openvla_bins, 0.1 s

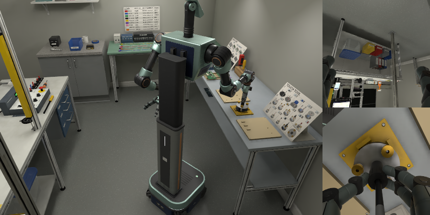R 696 -63 1955, 1 84 55, 43 -50 75, 18, tips 0 -17 144, 12 18 146, -12 17 146. L -94 32 1961, -59 81 -6, 63 41 -66, 126, tips 0 75 145, 12 -74 147, -12 -74 147. Base. Camera 1964, -1 -84 -54

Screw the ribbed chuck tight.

128 128 128 128 163 151 6 128 128 128 128 128 128 128 128 128 128 128 128 128 128 128 255 128 128 128 128 128 128 128 128 128 128 128 128
